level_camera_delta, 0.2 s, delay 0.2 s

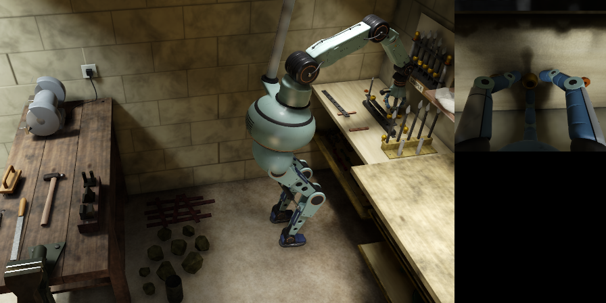R 905 1240 1956, 5 100 4, 32 -6 95, 37, tips 0 -27 147, 23 13 147, -23 13 146. Base. Camera 1963, 0 62 79, 100 0 0

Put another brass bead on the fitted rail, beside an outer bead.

R501505501500500500499t500500499i500500500m500500500
